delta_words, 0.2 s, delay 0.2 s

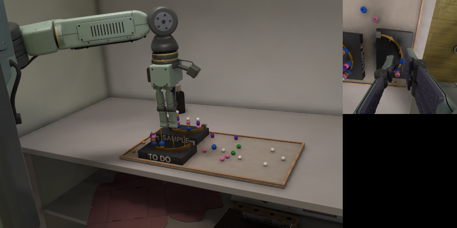R -26 311 894, 0 100 0, -39 0 -92, 17. Base. Camera 431, -3 32 95, 100 8 0

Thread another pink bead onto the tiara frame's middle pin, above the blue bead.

R right 97 down 54 near 25 ccw 13 B500500500
